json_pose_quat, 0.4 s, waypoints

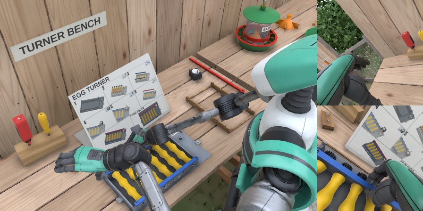R 498 -4 54, 3 -1 -100, 90 -43 3, 7, tips 12 37 122, 20 60 125, 1 59 124, -10 43 56, -22 42 51. L 535 303 321, 42 8 -90, -89 -15 -43, 96, tips 15 12 123, 21 -106 124, 4 -106 125, -13 -107 122, -28 -104 102. Base. Camera 127 743 1123, 26 -67 -70, -93 -37 1
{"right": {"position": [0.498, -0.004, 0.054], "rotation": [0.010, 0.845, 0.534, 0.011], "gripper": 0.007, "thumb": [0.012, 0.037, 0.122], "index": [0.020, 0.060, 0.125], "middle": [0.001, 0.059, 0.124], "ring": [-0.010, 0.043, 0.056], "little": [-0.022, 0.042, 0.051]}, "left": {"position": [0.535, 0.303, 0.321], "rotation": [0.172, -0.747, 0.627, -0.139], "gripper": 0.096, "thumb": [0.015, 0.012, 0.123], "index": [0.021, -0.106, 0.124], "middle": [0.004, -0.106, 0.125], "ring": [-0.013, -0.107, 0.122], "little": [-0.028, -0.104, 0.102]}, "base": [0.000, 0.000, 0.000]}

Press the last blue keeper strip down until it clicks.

{"right": {"position": [0.497, -0.005, 0.059], "rotation": [0.008, 0.847, 0.532, 0.006], "gripper": 0.000, "thumb": [0.020, 0.073, 0.103], "index": [0.020, 0.039, 0.116], "middle": [0.005, 0.041, 0.115], "little": [-0.022, 0.042, 0.050]}, "left": {"position": [0.536, 0.303, 0.321]}}
